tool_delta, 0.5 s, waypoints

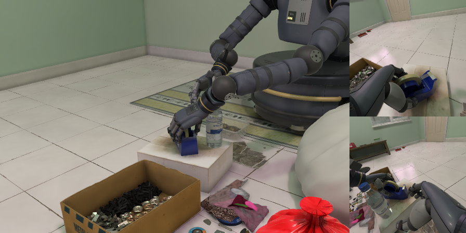R 103 416 1228, 5 67 -74, -100 0 -7, 76, tips 15 1 124, 21 92 125, 4 92 125, -12 92 122, -28 94 107. L 16 476 1085, -5 92 39, 99 0 12, 48, tips 17 -15 125, 22 -78 125, 4 -78 125, -13 -77 122, -27 -75 109. Camera 622, -2 36 93, 100 4 0

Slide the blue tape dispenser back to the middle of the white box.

R500500500500500500501t500500500i500500500m500500500r500500500l500501500 L499501501500500500517t498508500i499492500m500492500r500491500l501489500
